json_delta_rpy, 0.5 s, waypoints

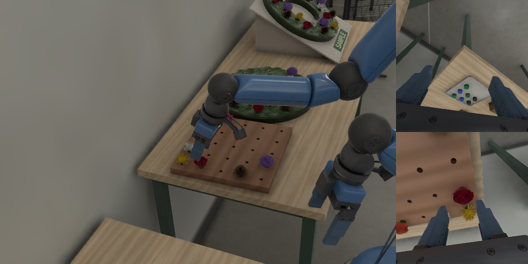R 684 -219 828, 29 -17 -94, 50 87 0, 47. L 454 137 887, 30 0 -95, 0 100 0, 94. Base. Camera 716 800 1618, -2 -81 -58, -99 8 -7

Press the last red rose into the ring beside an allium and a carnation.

{"right": {"position": {"x": 2.1, "y": 3.7, "z": -1.4}, "rotation": {"roll": 0.3, "pitch": -0.2, "yaw": 0.2}}, "left": {"position": {"x": -0.3, "y": -0.4, "z": 0.3}}, "base": {"forward": 0.0, "left": -0.1, "turn_left": 0.0}}
